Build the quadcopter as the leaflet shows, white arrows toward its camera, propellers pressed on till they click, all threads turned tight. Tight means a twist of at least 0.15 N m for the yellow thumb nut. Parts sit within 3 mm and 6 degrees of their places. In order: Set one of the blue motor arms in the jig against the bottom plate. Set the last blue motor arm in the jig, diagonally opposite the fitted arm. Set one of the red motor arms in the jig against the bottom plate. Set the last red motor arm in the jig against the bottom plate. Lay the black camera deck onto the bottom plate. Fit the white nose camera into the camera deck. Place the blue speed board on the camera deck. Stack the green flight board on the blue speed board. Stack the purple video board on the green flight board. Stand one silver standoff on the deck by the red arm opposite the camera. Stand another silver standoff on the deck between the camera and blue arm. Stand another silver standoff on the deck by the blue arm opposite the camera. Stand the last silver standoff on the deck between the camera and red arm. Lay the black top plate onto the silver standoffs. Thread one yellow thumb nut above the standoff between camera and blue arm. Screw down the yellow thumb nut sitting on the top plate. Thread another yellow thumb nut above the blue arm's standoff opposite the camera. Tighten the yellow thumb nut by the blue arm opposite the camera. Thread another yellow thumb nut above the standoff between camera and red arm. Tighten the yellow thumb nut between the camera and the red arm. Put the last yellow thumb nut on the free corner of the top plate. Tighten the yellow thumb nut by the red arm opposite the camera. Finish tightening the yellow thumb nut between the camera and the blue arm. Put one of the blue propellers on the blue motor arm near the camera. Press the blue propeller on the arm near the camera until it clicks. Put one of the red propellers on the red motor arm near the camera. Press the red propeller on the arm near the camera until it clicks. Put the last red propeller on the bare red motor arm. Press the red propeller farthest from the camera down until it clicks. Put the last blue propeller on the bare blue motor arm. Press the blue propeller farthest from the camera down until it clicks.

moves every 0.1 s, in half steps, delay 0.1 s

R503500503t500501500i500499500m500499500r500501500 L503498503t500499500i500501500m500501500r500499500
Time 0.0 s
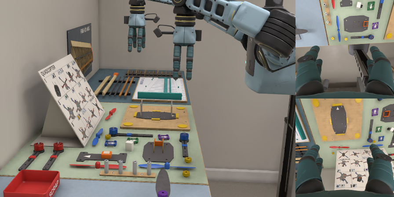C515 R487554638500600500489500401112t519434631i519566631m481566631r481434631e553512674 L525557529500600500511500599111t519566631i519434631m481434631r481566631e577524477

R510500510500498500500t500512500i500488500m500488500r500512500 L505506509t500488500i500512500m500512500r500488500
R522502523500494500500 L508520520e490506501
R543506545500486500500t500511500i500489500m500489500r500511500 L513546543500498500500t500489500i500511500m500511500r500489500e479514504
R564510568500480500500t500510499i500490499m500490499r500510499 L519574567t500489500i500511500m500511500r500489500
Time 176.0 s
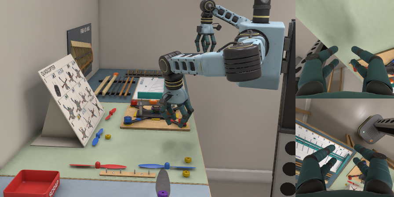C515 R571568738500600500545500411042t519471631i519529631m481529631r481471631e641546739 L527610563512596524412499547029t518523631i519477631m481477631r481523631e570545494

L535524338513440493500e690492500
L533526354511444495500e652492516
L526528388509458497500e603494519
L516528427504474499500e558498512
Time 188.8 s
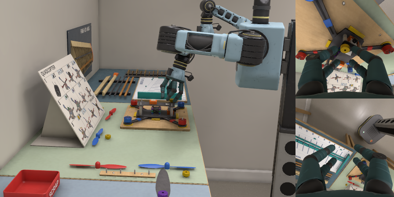C515 R571569738500600500545500411042t519471631i519529631m481529631r481471631e641546739 L522610649474594476567499426029t518522631i519477631m481480631r481520630e519542590

L516498491500352503500
L517498492500352503500
L517500495500352500500
L517500498500352500500
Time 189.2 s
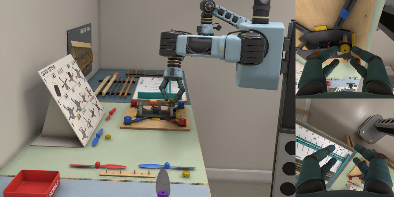C515 R571569738500600500545500411042t519471631i519529631m481529631r481471631e641546739 L525610648501593464600500502028t518522631i519478631m481479631r481522631e520547592

L516500502500352500500
L513498505500352500500
L511498509500352500500
L510498510500352500500
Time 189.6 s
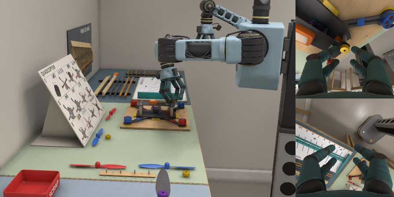C515 R571569738500600500545500411042t519471631i519529631m481529631r481471631e641546739 L528610650527593477564500577028t518522631i519478631m481479631r481522631e518550586

L507498510500352500500
L504500510499350499500e481500422
L500498511499350499500e485498423
L497498511499350499500e488490423
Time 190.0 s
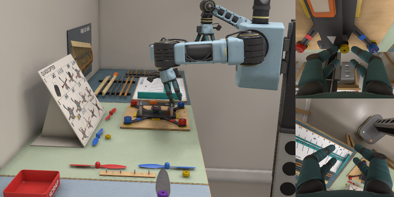C515 R571569738500600500545500411042t519471631i519529631m481529631r481471631e641546739 L529610652535594506484500599028t518522631i519478631m481479631r481522631e515551573

L494498511501352499500
L493500510501352499500
L490498507501352499500
L490498504501350499500
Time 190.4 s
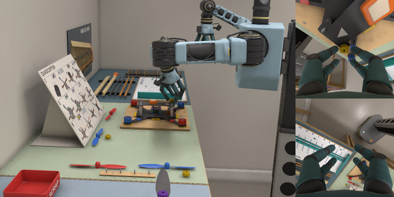C515 R571569738500600500545500411042t519471631i519529631m481529631r481471631e641546739 L527610655518594530415500553028t518522631i519478631m481479631r481522631e513548563

L487498501501350499500
L489498500501350499500
L487498495501350499500
L489498494501358501500
